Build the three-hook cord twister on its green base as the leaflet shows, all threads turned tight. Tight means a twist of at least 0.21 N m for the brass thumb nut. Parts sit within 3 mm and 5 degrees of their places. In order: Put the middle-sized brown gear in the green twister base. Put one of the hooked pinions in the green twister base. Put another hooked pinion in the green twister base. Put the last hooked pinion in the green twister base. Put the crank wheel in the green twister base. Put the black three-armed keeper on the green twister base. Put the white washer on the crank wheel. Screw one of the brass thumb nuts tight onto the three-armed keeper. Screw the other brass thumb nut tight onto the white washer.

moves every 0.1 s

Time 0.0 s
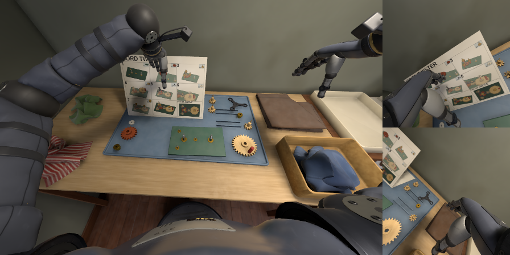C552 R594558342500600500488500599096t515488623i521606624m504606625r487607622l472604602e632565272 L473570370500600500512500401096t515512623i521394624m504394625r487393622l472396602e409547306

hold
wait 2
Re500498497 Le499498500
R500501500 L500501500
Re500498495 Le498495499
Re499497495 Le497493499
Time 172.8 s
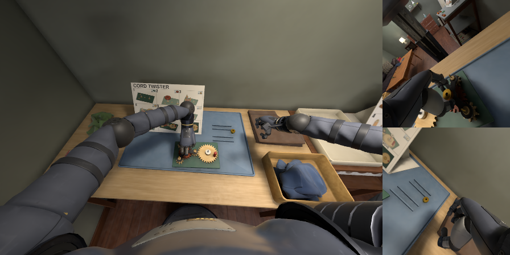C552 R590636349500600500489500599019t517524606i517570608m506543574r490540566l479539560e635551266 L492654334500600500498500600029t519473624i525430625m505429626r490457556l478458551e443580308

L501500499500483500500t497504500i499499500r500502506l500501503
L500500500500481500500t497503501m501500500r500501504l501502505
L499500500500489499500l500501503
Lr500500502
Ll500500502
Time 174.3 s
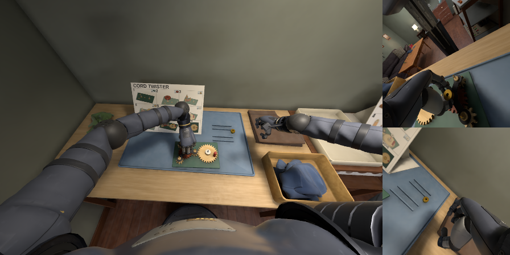C552 R589636349500600500489500599019t517524606i517570608m506543574r490540566l479539560e635551266 L492654334500600500476500597018t515470624i525437626m506437625r490460564l479461557e437581307

L499500501500507500500t504465484i496521492m499518491r500500497
L499500501500512501500t503468486i496520492m499517492l500500498
L499499501501515501500t502471488i496518493m499515493r500500497l500500498
L499500501501517500500t501474490i497517494m500513494l500500498
L498500502500516500500t498477491i498516494m500512495r500500497l500499498
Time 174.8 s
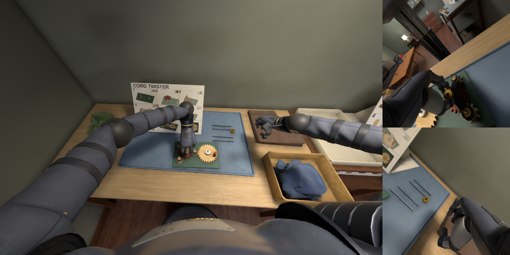C552 R589636349500600500489500599019t517524606i517570608m506543574r490540566l479539560e635551266 L492654334500600500498500600018t519470624i523435626m505438625r491460560l479460554e443580308

L498499502500513500500t497478492m500510496r499499498l500499498
L497500502500510500500t495479492r499499498
L497500502500508501500t494477492i497519494m500511496l500499499
L497499501501507501500t494476491i497520494m501511495r500499499l500499499
L497499501501506500500t495474489i497521493m501513494
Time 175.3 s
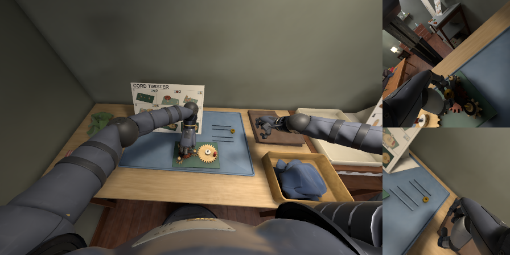C552 R589636349500600500489500599019t517524606i517570608m506543574r490540566l479539560e635551266 L492654334500600500515500599018t516470624i525434626m505439625r490459557l478459552e447579308

L496500502500505500500t498474490m501511495r500498499
L496500502500505501500t499476491i496519493
L496500502500504501500
L496500502500503501500t498478492i495518494m500509496
L496500502501503501500
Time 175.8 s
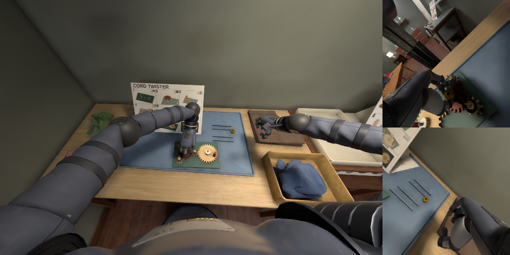C552 R589636349500600500489500599019t517524606i517570608m506543574r490540566l479539560e635551266 L492654334500600499522501598018t516469624i525435626m505439625r490457556l478458551e448579309

L496500502501503500500t498479492
L496500502500503500500m501509496
L496500502500503501500t498478492
L496500502501503501500i497520494
L496500502501503500500
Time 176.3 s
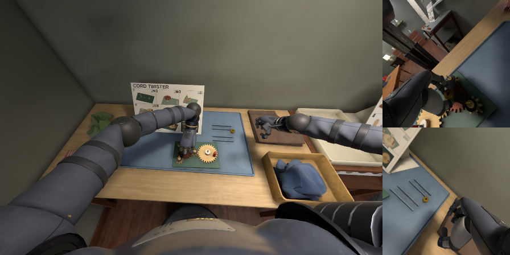C552 R589636349500600500489500599019t517524606i517570608m506543574r490540566l479539560e634551266 L492654334500600500526500597018t516469624i525434627m505439625r490457556l478458551e449579309

L496500502500503500500
hold
L496500502500502501500t497479492i496519493
Lt496480493m501508497
L496500502501502500500
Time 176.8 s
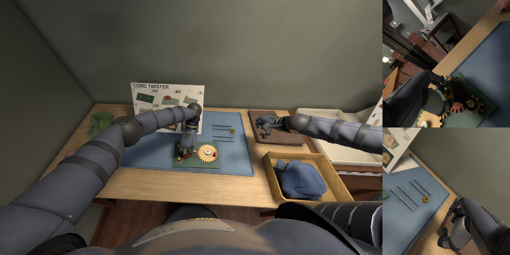C552 R589636349500600500489500599019t517524606i517570608m506543574r490540566l479539560e634551266 L492654334500600499529501596018t516470624i525435627m505439625r490457556l478458551e449579309

L496500503501503500500
L496500503
hold
hold
hold
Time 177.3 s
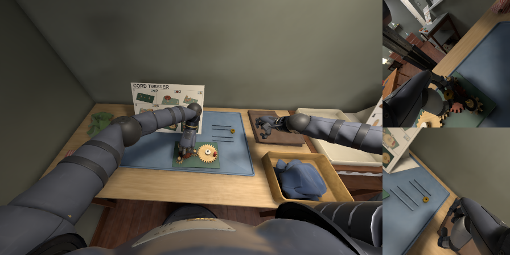C552 R589636349500600500489500599019t517524606i517570608m506543574r490540566l479539560e635551266 L492654334500600500531500595018t515470624i525436626m505438626r490457556l478458551e449579309

Lt497478492m500511495
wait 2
Rt500499501i500501502
Rt501495508i500507510m499501510
Rt501484516i501520516m499511531
Rt500473516i503529513m499540547
Rt499472508i505526505m501553539
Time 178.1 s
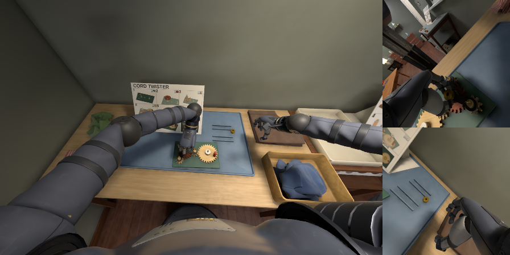C552 R589636349500600500489500599064t518502624i518597625m505565616r490540566l479539560e635551266 L492654334500600500531500595018t515470624i525436626m505438626r490457556l478458551e449579309

Rt498481501i506514500m501549519
Rm501526502
Rt498496499m501513499
Rt499498500
hold
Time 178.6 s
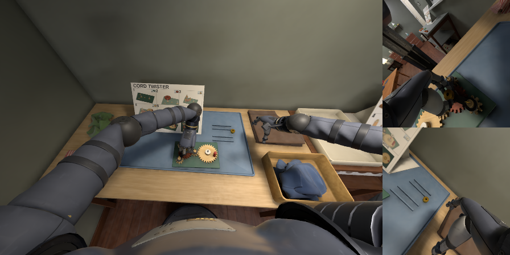C552 R589636349500600500489500599096t515488623i523606624m507606625r490540566l479539560e635551266 L492654334500600500531500595018t515470624i525436626m505438626r490457556l478458551e449579309

Rm500501500 Lt498477491
R498500502500497500500t500513501i500488501m500491500 Lt498487496i498510497m501506497
R495501505500492500500t500516501i500484501m500487500 Lt500499500i500501500m500501500
R492503508500486500500t500514500i500486500m500487500 Lt500501500i500499500m500499500
R489505512499478500500t500512500i500488500m500488500e495502513 L498499502t500503500i500498500m500498500
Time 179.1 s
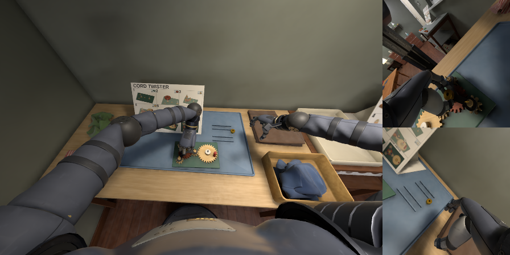C552 R587637351500600500473500596073t515504624i523589625m507593625r490540566l479539560e634551269 L492653334500600500531500595022t515472624i525433627m505435626r490457556l478458551e449578309

R486505514499474500500t500514500i500487500m500488500 L498496502t499504500i500497500m500497500
R486504514500474500500t500514500i500487500m500488500 L497490501t500507500i500493499m500493499r500501502l500501501
R487504514501474500500t500511500i500494500m500488500e491503521 L497485500500499500500t500506500i499493499m501491499l501502503e495496503
R487504514501474500500t500502500i500495500m500494500e491511520 L489481499500494500500i499495499m501492498r500502506l501502505e480491503
R486505513500472500500t500502500i500497500m500495500e488515523 L478479497500487500500t500502500i499499499m501497499r500501504l500501504
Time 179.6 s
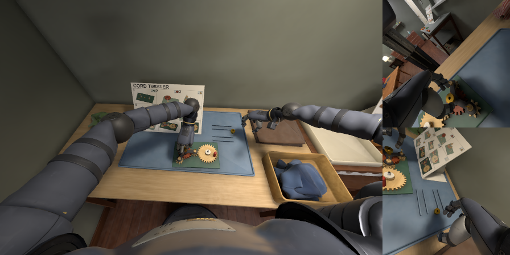C552 R580639359500600500430501571043t515518624i523575625m507577625r490540566l479539560e629553280 L488646334500600501525500597039t515479624i524426625m506424625r490459560l479460555e444576310

R484505515500470500500t500499500i500499500m500499500 L465480496500480500500i500501500m500501500
R482505517500468500500t500506500i500498500m500497500r500500498l500501499 L452486495499472499500r500500502l500500502
R481507517501467500500t500500501i501500500m499500500r500501500l500501500 L443491495499467499500
R482511516501467501500t500506499i500496499m500497499r500500499l500500499 L441493494499465500500r500500502
R485516515500470501500t500499500i500499500m500499500r500500501l500500501 L442493493499465500500r500500502l500500502
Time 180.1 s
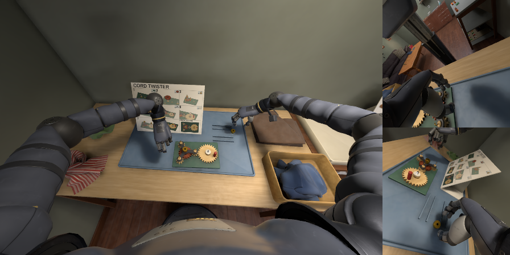C552 R571644368499600500402500518036t515522624i524572625m506574625r490540565l478539559e618563296 L461639331500600500468500595038t515479624i524427626m506426625r490459564l478461557e409573303

R488522512500476500500 L442493493500465500500r500500502
R492524508501484499500i500502501 L443493493500466500500r500500502
R497520503501492499500e483511512 L446494494499468500500l501500501
R500514500e491505507 L454495495499473500500
R501506500 L468496496500480500500
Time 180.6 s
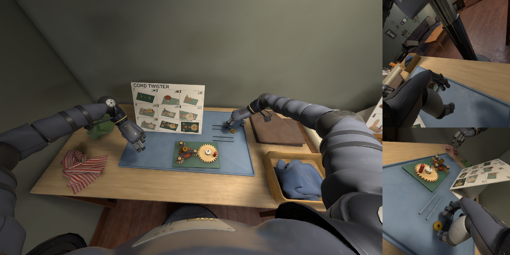C552 R568654371500600500400500497039t515520624i524574626m506573625r490540566l478539560e605571307 L432636328500600500421500561038t515479624i524427626m506426625r490459566l479461560e381569282

R501502500500500500500 L481497498500488500500
L492499499500495500500
L498500500
hold
hold
